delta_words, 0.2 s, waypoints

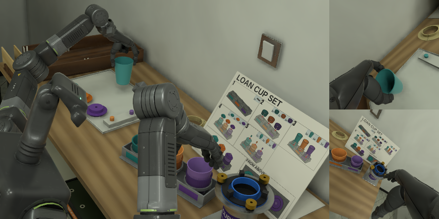R 104 636 826, 0 100 0, 87 0 50, 96, tips 15 -12 123, 21 106 124, 4 106 125, -13 107 122, -28 104 102. L -96 788 1652, 0 100 0, -91 0 -41, 66, tips 15 -7 124, 24 -88 126, 6 -88 125, -10 -40 60, -21 -40 55. Base. Camera 1759, 4 51 86, 100 -8 0

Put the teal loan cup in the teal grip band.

R right 0 tipaway 0 L right 19 up 37 near 82 tipaway 0 close 14t501486500i500506500m500507499r500499497l500499498 B500500500
